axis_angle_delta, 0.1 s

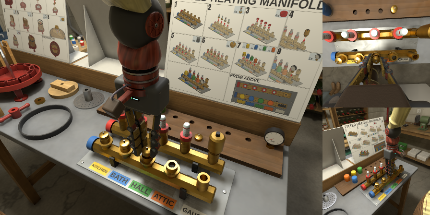R 398 -227 963, 0 0 -100, -27 -96 0, 23. Base. Camera 86 -332 1322, 78 17 -60, 21 -98 -2

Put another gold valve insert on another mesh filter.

position: 0.0 0.0 -0.5; gripper: 1.0
